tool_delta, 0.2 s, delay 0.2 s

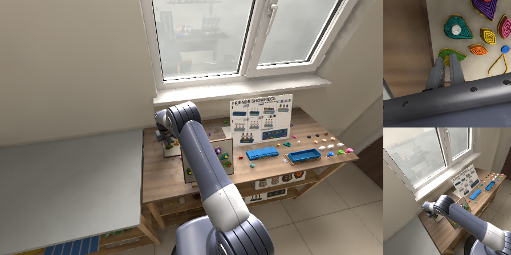R -151 741 589, 1 100 -4, 90 0 44, 12. Base. Camera 785, 0 71 71, 100 0 0

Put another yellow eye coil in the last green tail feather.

R499501507500504500514
